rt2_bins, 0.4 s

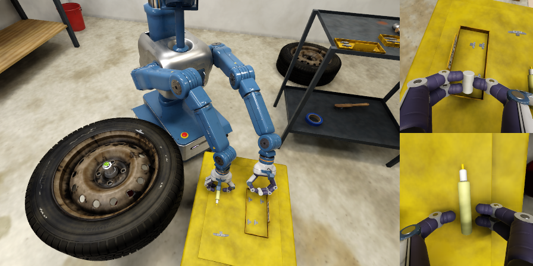R 647 -162 342, 12 -11 -99, -71 -70 -1, 32, tips 0 -26 130, 12 23 130, -12 22 130. L 778 -39 403, 44 -37 -82, -61 -79 3, 13, tips 0 18 130, 12 -12 130, -12 -12 130. Camera 914 -479 1239, -52 38 -77, 56 83 3

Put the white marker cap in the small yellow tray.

0 128 127 150 128 128 128 196 128 130 127 128 128 128 128 127 128 128 128 128 128 128 128 254 128 128 128 128 128 128 128 128 128
